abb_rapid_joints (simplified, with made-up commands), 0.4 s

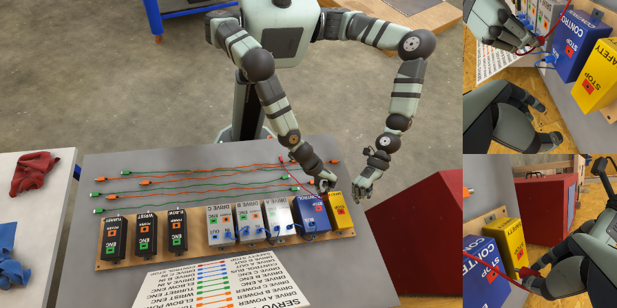R joints 109 -14 19 68 -15 -1 -84, 623 100 974, 58 2 -81, -3 100 0, 2, tips 13 29 105, 13 50 105, 5 38 53, -8 36 47. L joints 115 28 16 83 -17 0 -109, 665 222 994, 64 18 -75, -28 96 -1, 20, tips 12 -16 104, 12 -63 106, 5 -36 62, -8 -34 56. Torso joints 815. Base. Camera 880 -292 1778, -48 10 -87, 12 99 4
T_ROB_R: MoveAbsJ [109.4,-13.6,19.4,67.7,-15.3,-1.2,-84.2], v10, fine, tool0;
T_ROB_R: g_MoveTo 2.2;
T_ROB_R: Set_thumb [13.0,29.1,104.6];
T_ROB_R: Set_index [13.1,50.0,105.2];
T_ROB_R: Set_middle [5.4,37.7,52.8];
T_ROB_R: Set_ring [-8.4,35.9,47.0];
T_ROB_L: MoveAbsJ [115.2,27.5,16.1,82.8,-17.4,0.3,-109.2], v10, fine, tool0;
T_ROB_L: g_MoveTo 20.5;
T_ROB_L: Set_thumb [12.5,-16.5,104.3];
T_ROB_L: Set_index [12.4,-62.9,105.6];
T_ROB_L: Set_middle [5.1,-36.2,61.8];
T_ROB_L: Set_ring [-8.3,-33.8,55.6];
Set_torso [814.7];
Set_base [0.0,0.0,0.0];

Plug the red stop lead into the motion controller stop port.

T_ROB_R: MoveAbsJ [99.3,-15.1,18.4,57.5,-13.9,3.1,-88.6], v150, fine, tool0;
T_ROB_R: g_MoveTo 0.4;
T_ROB_R: Set_thumb [13.8,38.2,102.0];
T_ROB_R: Set_index [14.6,41.1,102.3];
T_ROB_R: Set_middle [5.4,37.7,52.7];
T_ROB_R: Set_ring [-8.4,35.9,46.9];
T_ROB_L: MoveAbsJ [115.1,27.5,16.1,82.9,-17.4,0.5,-109.3], v10, fine, tool0;
T_ROB_L: g_MoveTo 20.7;
T_ROB_L: Set_thumb [12.4,-16.7,104.3];
T_ROB_L: Set_index [12.6,-62.9,105.6];
T_ROB_L: Set_middle [5.1,-36.3,62.1];
T_ROB_L: Set_ring [-8.3,-34.1,55.1];
Set_torso [815.5];
Set_base [0.1,-0.2,0.0];
